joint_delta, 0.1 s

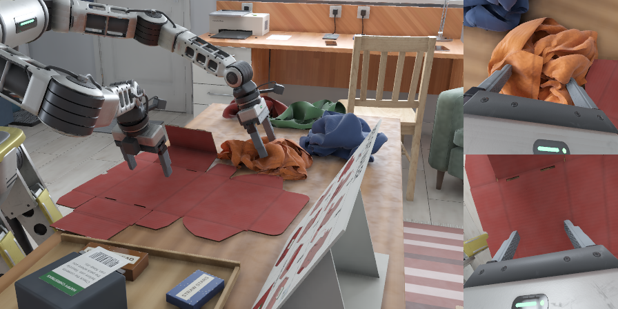R joints 72 28 -100 114 57 -61 27, 360 7 53, 15 34 -93, 91 -41 0, 90. L joints 80 25 -106 53 87 -45 18, 650 201 42, 39 -10 -91, -26 -97 0, 110. Torso joints 417. Base. Camera 579 -1168 534, -2 93 -35, 100 2 1

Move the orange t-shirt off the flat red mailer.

L493494503486502503492500
